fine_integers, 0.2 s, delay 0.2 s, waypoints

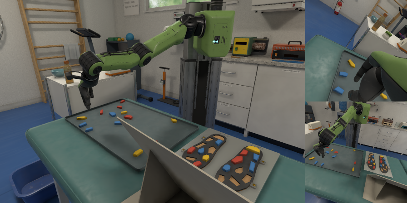R 353 -695 147, 0 -1 -100, -91 -41 0, 12, tips 15 27 124, 15 65 125, 6 43 74, -10 41 66. Base. Camera 1139 -507 452, -92 12 -36, 13 99 -2
35286,-69525,14669,26362,-16997,116,1206,1499,2741,12421,1502,6545,12531,621,4349,7410,-990,4053,6609,0,0,0

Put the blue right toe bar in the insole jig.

35340,-69510,10887,26318,-17069,95,1222,1514,2680,12352,1483,6523,12528,655,4354,7421,-988,4052,6619,-3,0,0
